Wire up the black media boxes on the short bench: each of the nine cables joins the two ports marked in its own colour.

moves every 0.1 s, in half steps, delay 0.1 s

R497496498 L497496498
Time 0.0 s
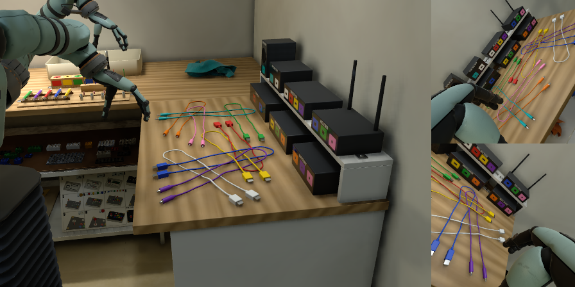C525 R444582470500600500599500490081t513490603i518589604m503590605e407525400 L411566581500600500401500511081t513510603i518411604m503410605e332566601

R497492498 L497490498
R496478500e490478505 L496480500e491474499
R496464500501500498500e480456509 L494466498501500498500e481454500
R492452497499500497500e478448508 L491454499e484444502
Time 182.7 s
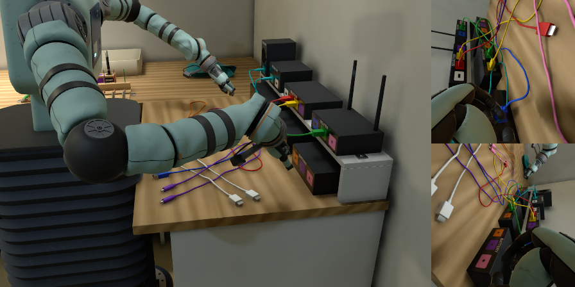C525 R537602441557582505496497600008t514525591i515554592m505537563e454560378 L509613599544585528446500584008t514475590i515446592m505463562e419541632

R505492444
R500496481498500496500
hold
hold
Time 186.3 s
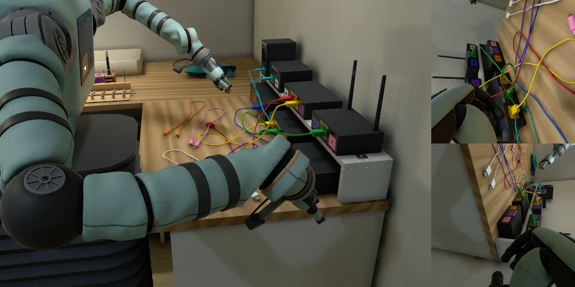C525 R540601396562579502496500600008t514525591i515554592m505537563e451558341 L503597562545585529447500585008t514475590i515446592m505463562e416528601

L473464497
hold
hold
hold
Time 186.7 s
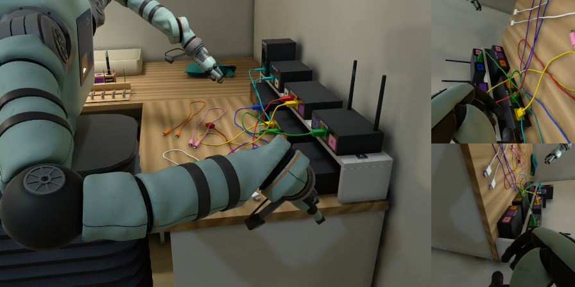C525 R541602396562579502497500600008t514525591i515554592m505537563e451558341 L499591562545585528447500585008t514475590i515446592m505463562e411518600

hold
L499500497
L503510492502502504500
L510524485506506509500
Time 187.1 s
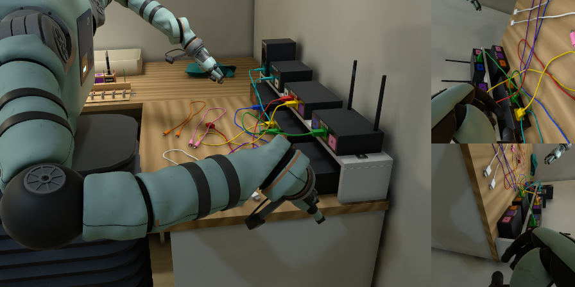C525 R541601396562579502496500600008t514525591i515554592m505537563e451558341 L499591561545585528447500585008t514475590i515446592m505463562e412518600

L515536474507512514500
L515548455509522520500
L511556431511534524500
L505558403510550528500e589580476
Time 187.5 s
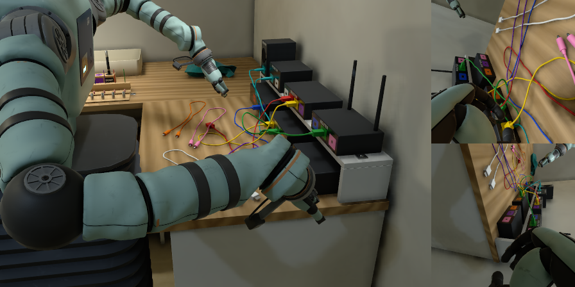C525 R541601396562579502497500600008t514525591i515554592m505537563e451558341 L503601554537588528459488591008t514475590i515446592m505463562e420529600

L495552375510568533500e605582458
L482540351509588534500e621574437
L468522339507606530500
L453504337502622527500
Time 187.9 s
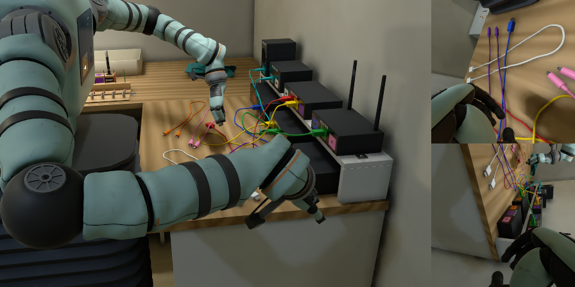C525 R541601396562579502497500600008t514525591i515554592m505537563e451558341 L501612524528595516520478596008t514475590i515446592m505463562e443546592

L437488343498634525500
L429474359493638522500
L426466379490638522500e597490356
L426464400488632523500e579476356
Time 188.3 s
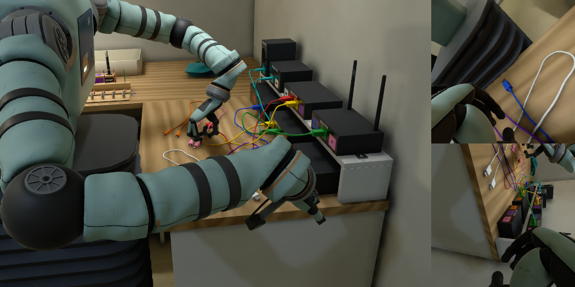C525 R541602396562579502497500600008t514525591i515554592m505537563e451558341 L488610490513599490594491532008t514475590i515446592m505463562e471552566

L432464421488620523500e556474365
L442468439488604523500e538474377
L451472454489586521500e522476395
L461478468493568519500e511480417
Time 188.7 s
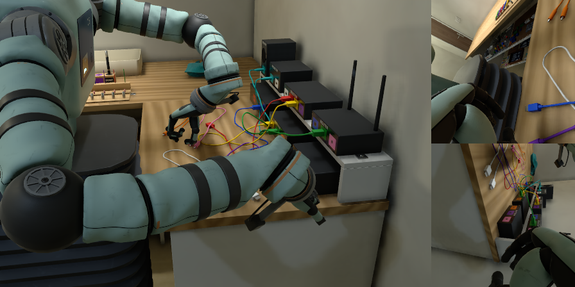C525 R541602396562579502497500600008t514525591i515554592m505537563e451558341 L474603473482597483585506448008t514475590i515446592m505463562e485547537

L472484480496548514500e505486441
L485492490497526508500e503492466
hold
hold
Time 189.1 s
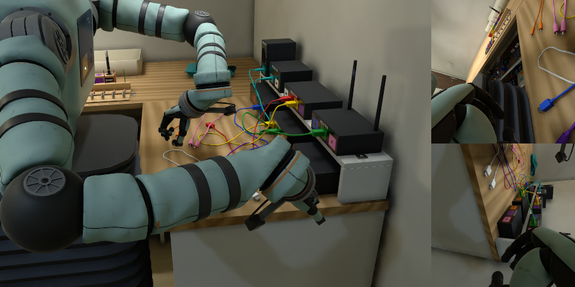C525 R541602396562579502496500600008t514525591i515554592m505537563e451558341 L469601469469594487564511424008t514475590i515446592m505463562e486543524

L496496502500500500500
hold
L497502501
L499530502
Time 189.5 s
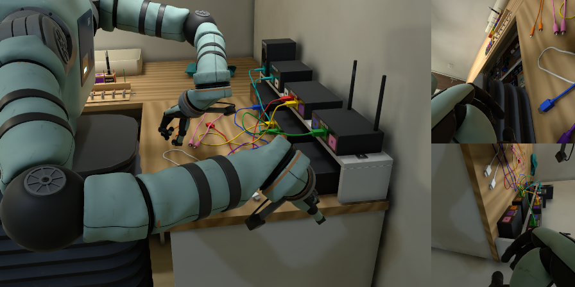C525 R541601396562579502496500600008t514525591i515554592m505537563e451558341 L469600469469594487564511424008t514475590i515446592m505463562e487543523

L499560502
L499576502498500499500
L498578503
L496564502
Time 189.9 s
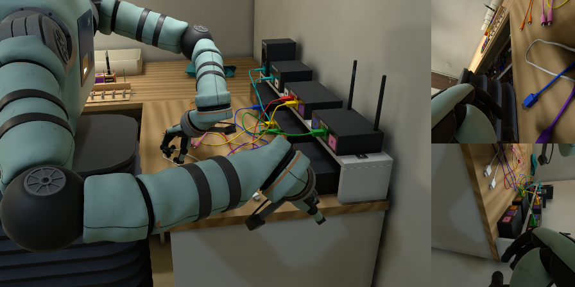C525 R541602396562579502497500600008t514525591i515554592m505537563e451558341 L469614469468594487564511424008t514475590i515446592m505463562e484552522

L497544501
L499520502
L499504502
hold
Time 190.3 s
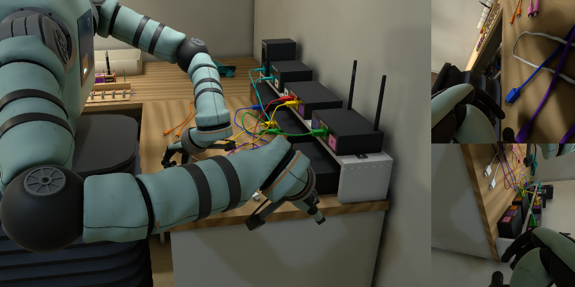C525 R541601396562579502496500600008t514525591i515554592m505537563e451558341 L469623469469594487564511424008t514475590i515446592m505463562e481560521

hold
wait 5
L498514506501496498500
L498530506502494497500
L497532505502496497500
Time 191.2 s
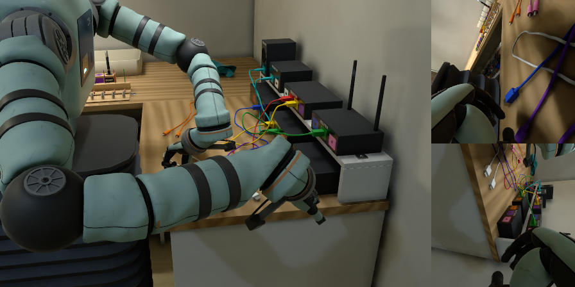C525 R541602396562579502496500600008t514525591i515554592m505537563e451558341 L469624469470594487565511425008t514475590i515446592m505463562e480561521

L498528503
L496522502
L497514501
L499506502
